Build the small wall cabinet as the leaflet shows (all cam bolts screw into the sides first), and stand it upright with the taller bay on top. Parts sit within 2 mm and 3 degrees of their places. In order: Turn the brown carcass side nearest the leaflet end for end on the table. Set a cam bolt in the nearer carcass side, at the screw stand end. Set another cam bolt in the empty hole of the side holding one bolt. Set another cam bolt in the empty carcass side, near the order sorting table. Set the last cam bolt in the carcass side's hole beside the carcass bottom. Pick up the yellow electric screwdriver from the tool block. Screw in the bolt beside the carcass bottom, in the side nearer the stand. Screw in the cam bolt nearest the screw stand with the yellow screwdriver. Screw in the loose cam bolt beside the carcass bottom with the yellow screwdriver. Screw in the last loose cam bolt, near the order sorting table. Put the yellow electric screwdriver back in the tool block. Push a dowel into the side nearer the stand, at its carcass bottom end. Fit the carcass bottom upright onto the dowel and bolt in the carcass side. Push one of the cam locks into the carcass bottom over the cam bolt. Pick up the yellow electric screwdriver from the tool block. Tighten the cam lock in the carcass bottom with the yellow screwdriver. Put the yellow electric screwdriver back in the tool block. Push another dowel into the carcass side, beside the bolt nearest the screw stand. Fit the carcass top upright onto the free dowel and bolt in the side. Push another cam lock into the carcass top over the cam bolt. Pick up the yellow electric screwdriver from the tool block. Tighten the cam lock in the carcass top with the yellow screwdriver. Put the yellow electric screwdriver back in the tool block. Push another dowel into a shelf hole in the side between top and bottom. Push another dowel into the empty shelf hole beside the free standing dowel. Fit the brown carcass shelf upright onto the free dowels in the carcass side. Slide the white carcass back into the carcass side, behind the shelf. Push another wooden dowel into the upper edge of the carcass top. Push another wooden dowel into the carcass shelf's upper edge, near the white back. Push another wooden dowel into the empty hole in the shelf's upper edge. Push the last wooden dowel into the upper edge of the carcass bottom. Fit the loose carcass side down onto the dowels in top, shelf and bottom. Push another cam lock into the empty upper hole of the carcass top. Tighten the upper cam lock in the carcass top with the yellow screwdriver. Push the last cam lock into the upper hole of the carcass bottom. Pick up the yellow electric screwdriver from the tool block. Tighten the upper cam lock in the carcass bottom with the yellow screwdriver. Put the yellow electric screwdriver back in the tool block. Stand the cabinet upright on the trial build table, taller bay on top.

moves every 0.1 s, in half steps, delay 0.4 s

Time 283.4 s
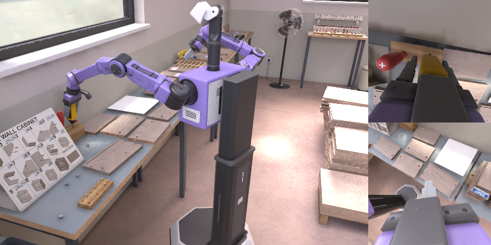C525 R504623756436573476465500594000e613617749 L348678661475596508533501594064e431596617

L541406458503480491500
L544452427506458486500
L546506400509438481500
L546552381512426477500
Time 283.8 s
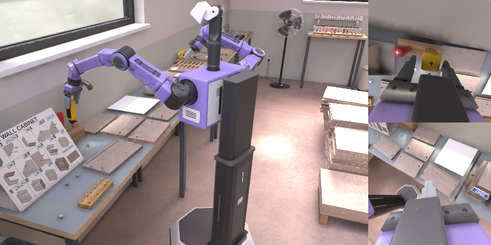C525 R504623756436573476465500594000e613617749 L352663659474596509533500594068e435588614

L546572374511420476460
L548576372512420477460e508484447
L548574374510420478460e507488450
L551568375509420481489e508490453
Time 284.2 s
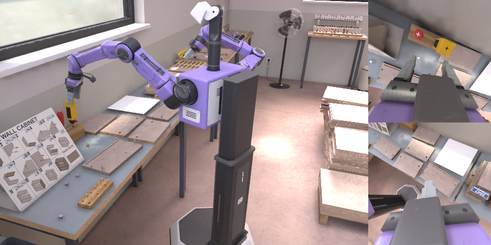C525 R504623756436573476465500593000e613617749 L360655647480598507507495600068e441577607

L553566374507420481500
L552562372505420484500
L550558371506420486500
L550556371504418486500
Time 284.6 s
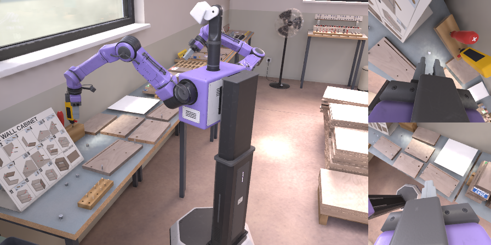C525 R503623756436573476465500593000e613617749 L368669625490599507459490591018e443574598

L550552371504418486500
L550550371502418487500
L550546371501420489500
L549542369499420490500
